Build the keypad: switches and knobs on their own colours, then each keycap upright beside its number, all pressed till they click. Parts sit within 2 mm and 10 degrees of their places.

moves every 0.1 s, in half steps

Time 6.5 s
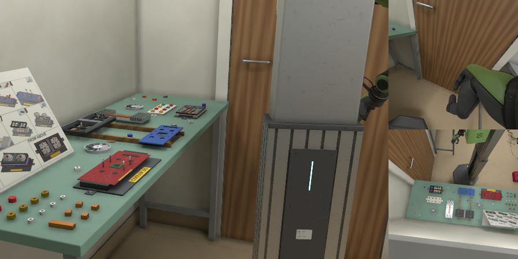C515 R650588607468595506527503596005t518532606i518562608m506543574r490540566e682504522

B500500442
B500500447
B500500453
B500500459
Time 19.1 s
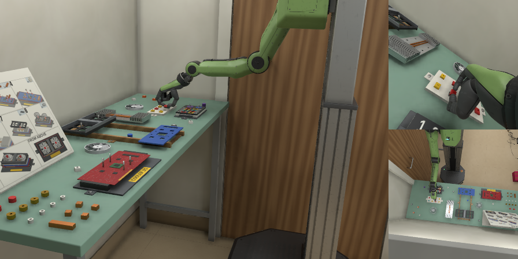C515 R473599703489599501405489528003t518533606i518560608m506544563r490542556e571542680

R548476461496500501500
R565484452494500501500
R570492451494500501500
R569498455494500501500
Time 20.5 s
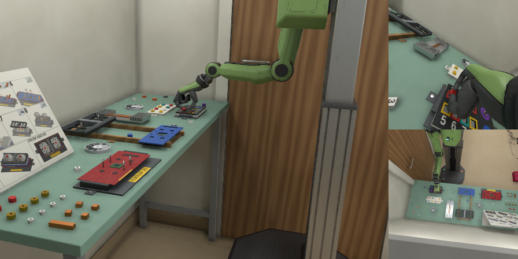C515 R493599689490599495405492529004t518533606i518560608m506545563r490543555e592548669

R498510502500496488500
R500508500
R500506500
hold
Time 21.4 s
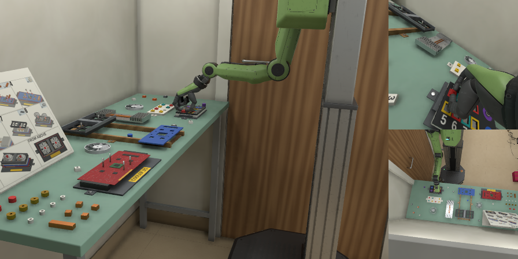C515 R493601690495600495404497527004t518533606i518560608m506545563r490543555e589548670

Rt500499500i500499500
R500494500i500501500
R500484500t500499500
R508480497498502498500i500502500m500499502r500499502
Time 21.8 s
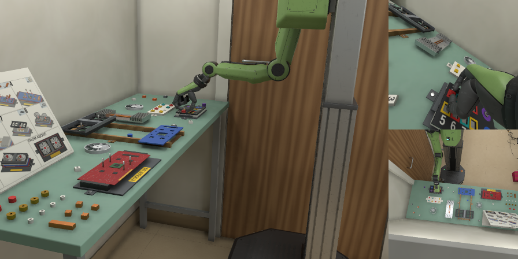C515 R493599690495600495404497527005t518532606i518560608m506545563r490543556e589548670

R517486495497502496500m500499505r500499505
R517496495497502494500m500500506r500499505
R509508496m500500506r500499505
R502516500m500500505r500499505
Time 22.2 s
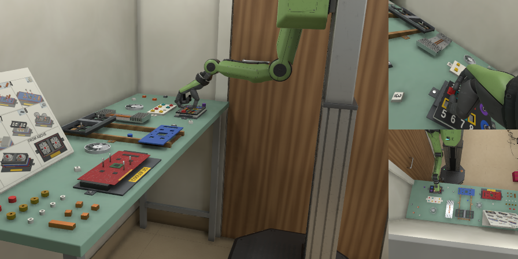C515 R496598689498600492404500528006t518532606i518562608m506545569r490542561e591548669

R500520500m500499505r500499504
R502522500r500499503
R504526499i499502503
R506524499
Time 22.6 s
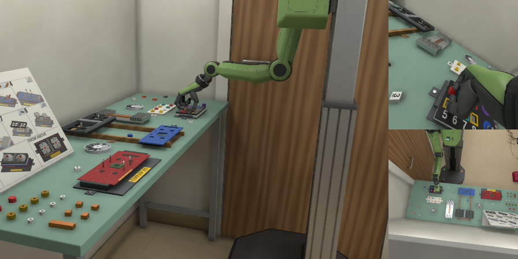C515 R495600689496600493404498529004t518532606i519559604m506544574r490540566e591548669

Ri498504505
R508516499i498505506
R508506499i498506507
R506496499i498506507
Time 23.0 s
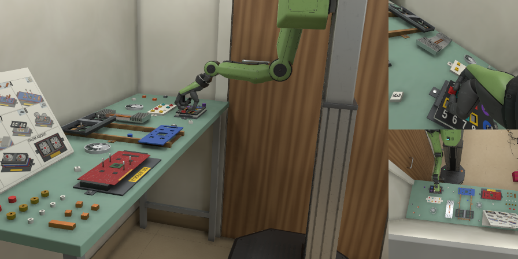C515 R495599689497600493404499529005t518532606i518561607m506544574r490540566e591548669

R504488499i498506506
R500486500
hold
Ri501497497
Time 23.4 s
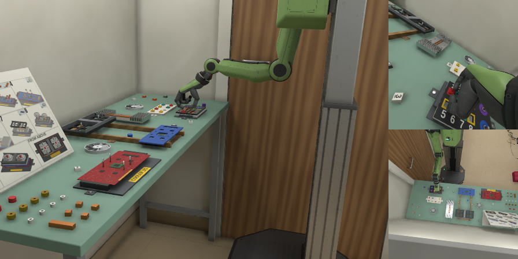C515 R496597689498600492404500528008t518532606i517566612m506544574r490540566e591548669

Ri501496496
hold
R492496510502500502500
R474492525507498503500
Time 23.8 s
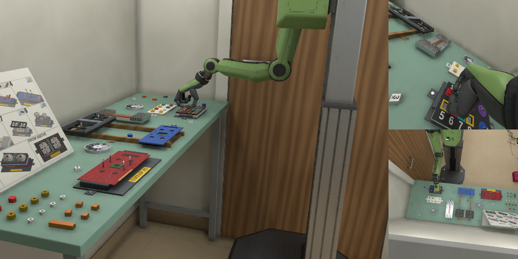C515 R494597690497600494404499528006t518532606i518563608m506544574r490540566e591548669

R455492545509498503500
R439496566513500504500
R431500579515500505500
R432504583515500505500
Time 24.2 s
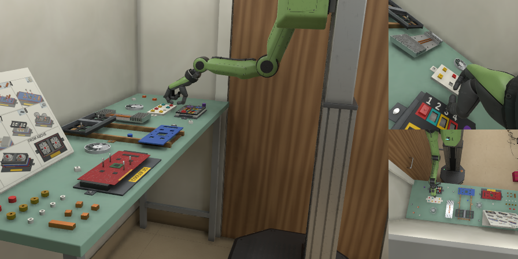C515 R481596705494600503404494527006t518532606i518563608m506544574r490540566e580546678

R444510575513502506500
R462516560509502504500
R480516536507500503500
R495508515
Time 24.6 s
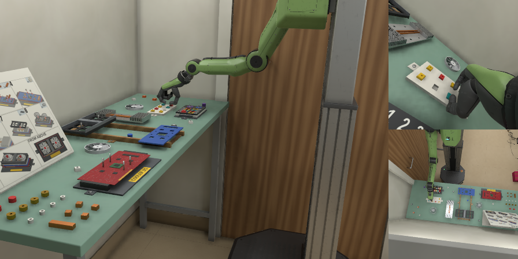C515 R473599716492599510404490527006t518532606i518563608m506544574r490540566e570541686

hold
R502500500
hold
R500506500
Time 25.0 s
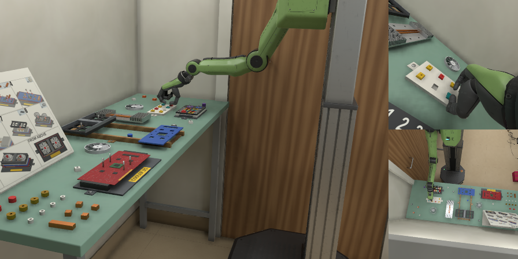C515 R473599716492599510404489527006t518532606i518563608m506544574r490540566e570541686

R500514500
R500518500
R500518500498502500500
R502514500
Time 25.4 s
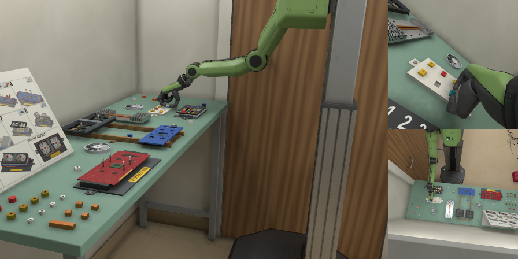C515 R474603716492599509405490528006t518532606i518563608m506544574r490540566e569541687

R500508500
R500504500
hold
Rt500502501i501496500
Rt500503501i501495500
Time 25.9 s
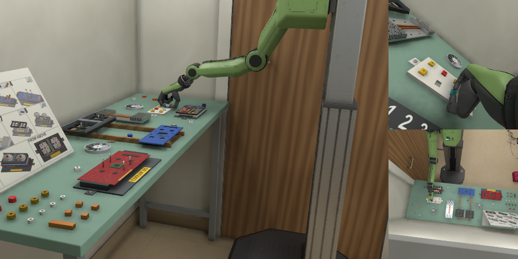C515 R474604716492599509405490528005t518532606i518562608m506544574r490540566e569541687

Ri501495500
Rt500499500i500499499
Rt500502498i500497497m500500499r500500499
Rt500503498i500495497m500500497r500500497
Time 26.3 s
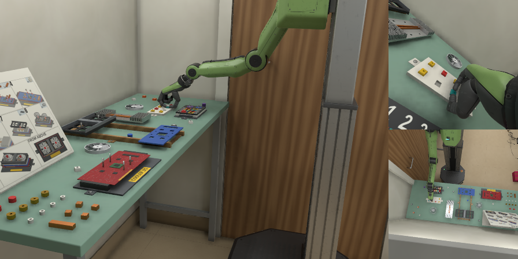C515 R473604716492599509405490528003t518533606i518560608m506544574r490540566e569541687

hold
Rt500504499i501495498m500500497r500500497
Rm500500497r500500497
Rm500500497
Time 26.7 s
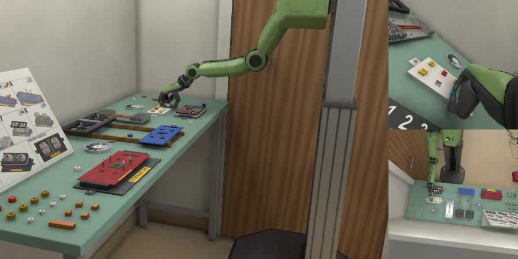C515 R473604716492599509405490528003t518533606i518560608m506544570r490540562e569541687

Rm500500497r500500497
hold
R500498500m500500497r500501497
R500494500
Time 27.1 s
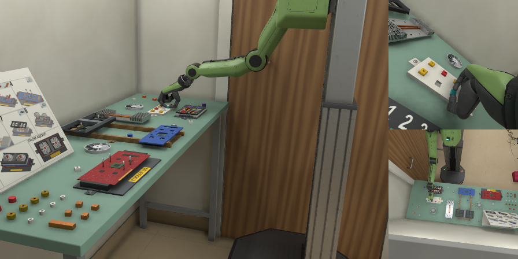C515 R474604716492599509405490528003t518533606i518560608m506544566r490541558e569541687

R500486500m500500497r500501498
R504478497
R513472483
R526472465496498501500m500501499r500502499
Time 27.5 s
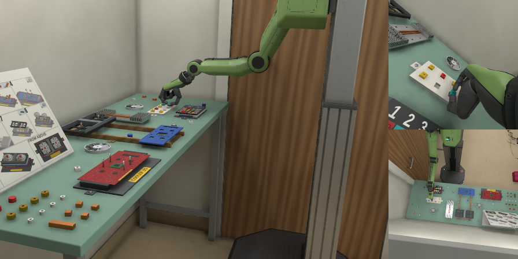C515 R475599714492599508404490528003t518533606i518559608m506544563r490542556e572542686

R543476448494498501500
R558484437492498503500
R566492435491500504500
R564498440490500502500
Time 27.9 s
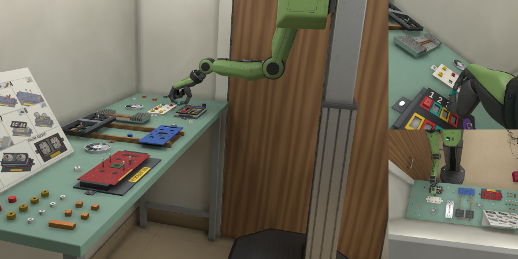C515 R488596701490599502405489528004t518533606i518559608m506545563r490544555e586547677

R551510454494500501500
R532520472496500501500
R514516487
hold
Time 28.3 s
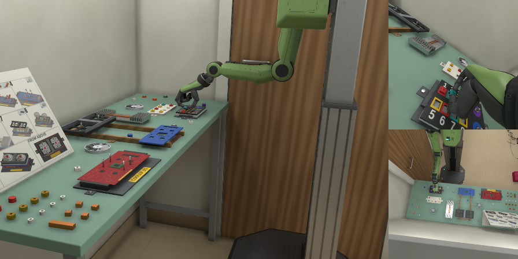C515 R494598695489599500405489528004t518533606i518559608m506545563r490544555e594549672

hold
hold
hold
R498506500495504495500
R496510503490508490500
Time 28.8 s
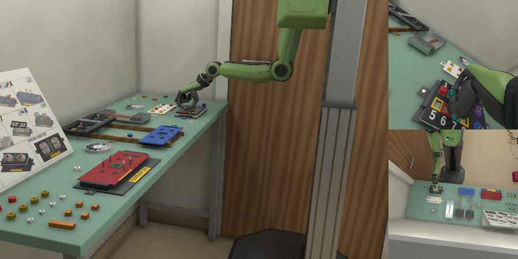C515 R494599695492600497405493530004t518533606i518559608m506545563r490544555e593549672

R496510503492506491500
R498508502
R500506500
R500506500
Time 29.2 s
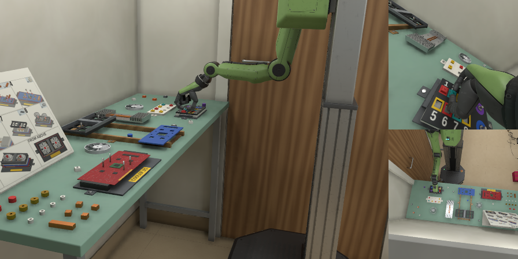C515 R494601695494600495405496532004t518533607i518559608m506545563r490544555e591548673

Rt501505497
hold
hold
Rt500502499i500498499
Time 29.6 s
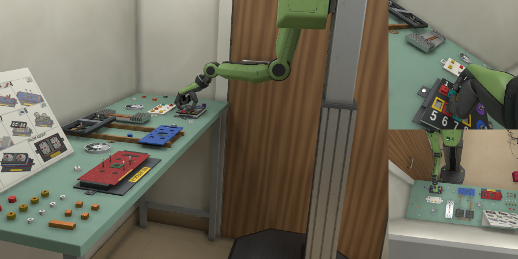C515 R494601695494600495405496532004t518533606i518559608m506545563r490544555e591548673

Rt499500500i500499500
R500496500t500498500i500501500
R500486500i500502500
R506480499502498498500
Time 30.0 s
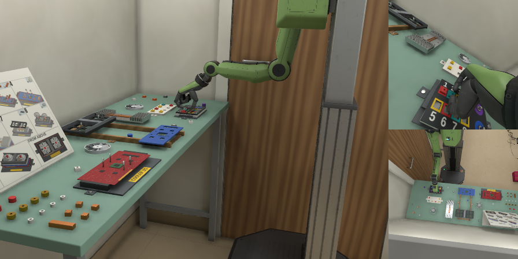C515 R494599695494600496405496532006t518531606i518561608m506545563r490544555e591548673

R517484495503494491500t500501500i500502500m500499505r500498504
R519494493503492491500t500501500m500499506r500499505
R511508494m500500506r500499505
R504518497m500500506r500499505
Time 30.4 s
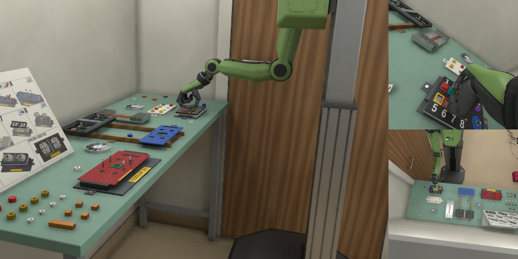C515 R497599694499600497404500528006t518532606i518562607m506544569r490542561e592548672

R500520500m500500505r500499505
R502522500i499501501r500499504
R504526499r500499502
R506524499i499502504
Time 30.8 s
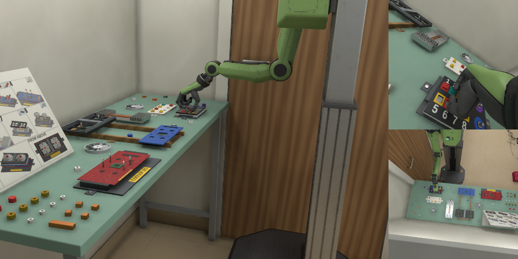C515 R496600694497600497404498528004t518532606i519560604m506544573r490540566e592548672

Ri499503506
R508516499i498504507
R508506499i498505507
R506496499i498506507
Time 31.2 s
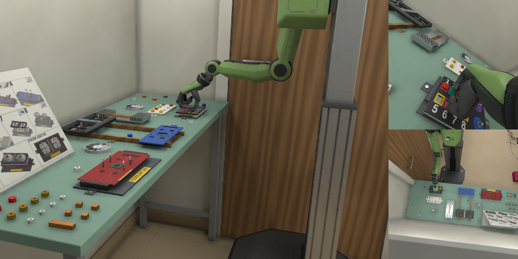C515 R497599694497600497404498528005t518532606i518560606m506544573r490540566e592548672

R504488499
R502488502i499505504
Ri500502501
R500498500i501498497
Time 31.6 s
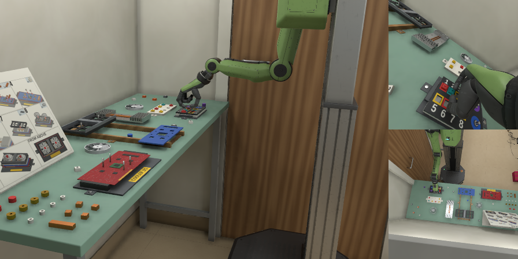C515 R497597694499600497404500528007t518532606i517565612m506544573r490540566e592549672

Ri501497496m500500501
hold
R493496507502500500500i500499499
R482492522504500501500
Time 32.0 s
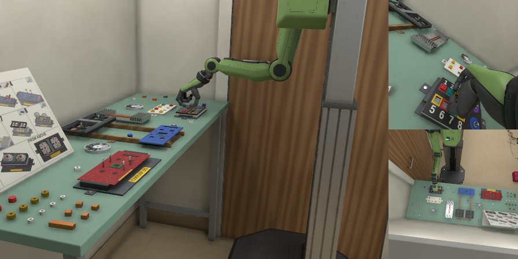C515 R496597695499600498404500528006t518532606i518563608m506544574r490540566e592548673

R466492539509498503500
R453496557513498502500
R448500570515498503500
R449502576515500503500
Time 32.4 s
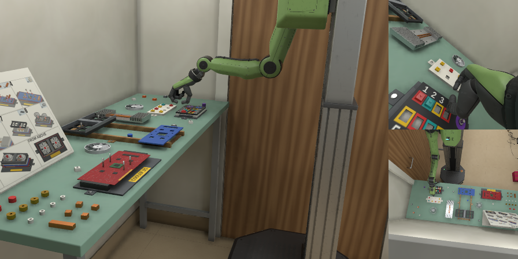C515 R486596709497600507404495526006t518532606i518563608m507544574r490540566e583546680

R453502578513500504500
R457504579513502504500
R465510567511502504500
R476514549509500503500
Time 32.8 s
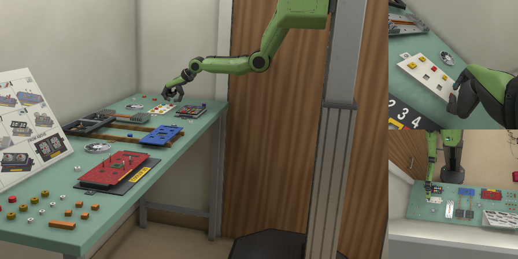C515 R477598724495599515404491527006t518532606i518563608m507544574r490540566e573542690

R489514528
R498506513502500502500
hold
hold
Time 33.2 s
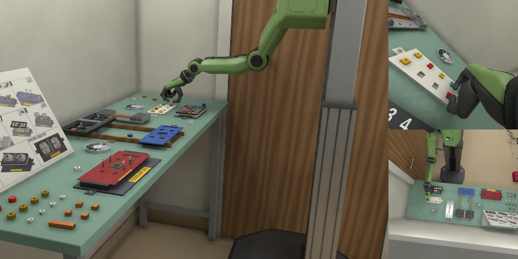C515 R477599727494598517404490527006t518532606i518563608m507544574r490540566e571540692

R500500500
R500506500
R500514500
R500518500
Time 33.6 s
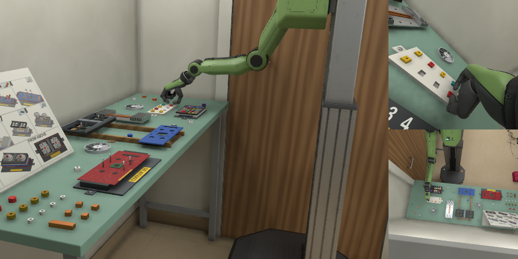C515 R477601727494598517404490527006t518532606i518563608m507544574r490540566e571540692

R500518500
R500514500
R500508500
hold
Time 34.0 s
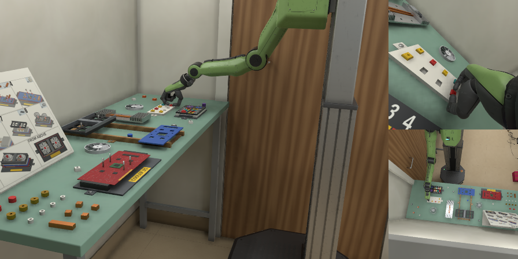C515 R477604727494598517404490526006t517532606i518563608m507544574r490540566e570540692

hold
Rt500503501i500496500
Rt500504501i500495500
Ri501495500
Rt500499499i500498499
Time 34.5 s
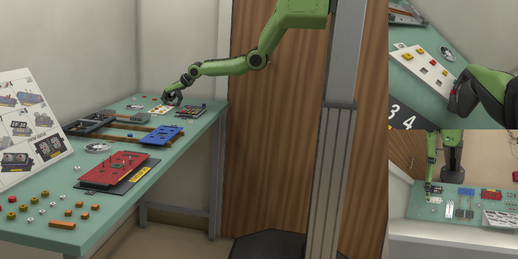C515 R477603727494598517404490526003t517534607i518560609m507544574r490540566e570540692

Rt501502498i501496497m500500498r500500499
Rt501503497i501495496m500500497r500500497
Ri501496497m500500497
Rt501504499i501495498m500500497r500500497
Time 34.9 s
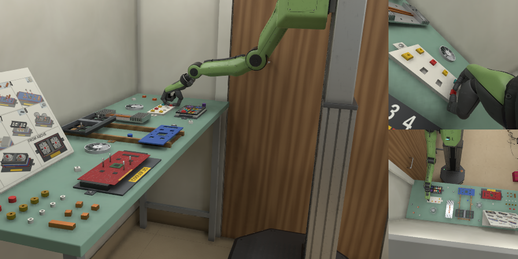C515 R477604727494598517404490526003t517533606i518560608m507544571r490540563e570540692

R500502500m500500497r500500497
Rm500500497
Rm500500497r500500497
hold
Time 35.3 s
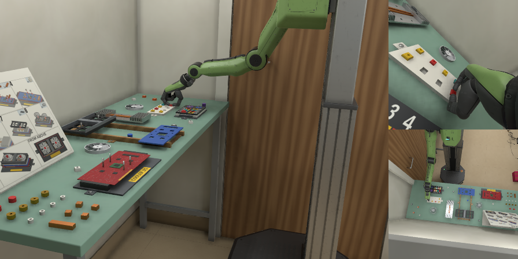C515 R477604727494598517404490526003t517533606i518560608m507544568r490540560e570540692

R500498500m500500497r500501497
R500494500
R500486500t500505498m500500497
R502478498m500501498r500501499
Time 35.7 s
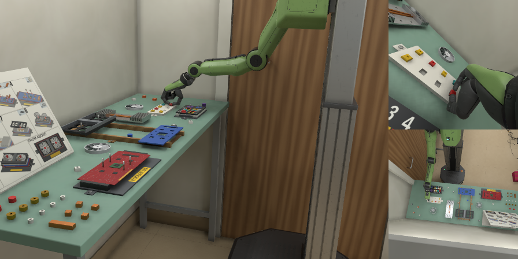C515 R477602727494598517404490526003t518533607i518559608m507544564r490541557e571540692

R514472485498500500500
R529472468
R546478449494500501500
R558484439492500503500
